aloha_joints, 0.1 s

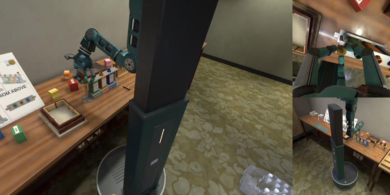R joints -22 -5 111 39 -95 109, 313 171 137, 1 0 -100, 19 -98 0, 29, tips 0 -22 152, 20 11 153, -20 12 152. Torso joints 837. Base. Camera -463 367 634, 61 -51 -61, -57 -82 12
[-0.391, -0.090, 1.943, 0.685, -1.657, 1.894, 0.19, 0.000, -0.022, 0.152, 0.020, 0.011, 0.153, -0.020, 0.012, 0.152, 0.837, 0.000, 0.000, 0.000]

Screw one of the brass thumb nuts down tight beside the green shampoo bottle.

[-0.391, -0.015, 1.865, 0.733, -1.890, 1.613, 0.18, 0.000, -0.023, 0.153, 0.019, 0.011, 0.153, -0.016, 0.010, 0.152, 0.837, 0.000, 0.000, 0.000]
